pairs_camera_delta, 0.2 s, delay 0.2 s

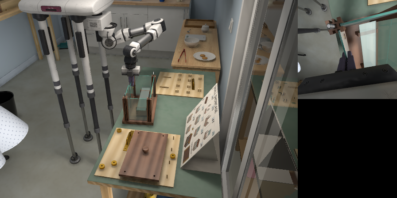R -111 -98 1627, 2 84 54, 99 4 -10, 4. Base. Camera 965, -1 -84 -55

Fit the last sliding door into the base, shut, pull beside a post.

position x=+0 y=+1 z=+1 rotation rx=+0.1 ry=+0.0 rz=+0.0 grip=+15
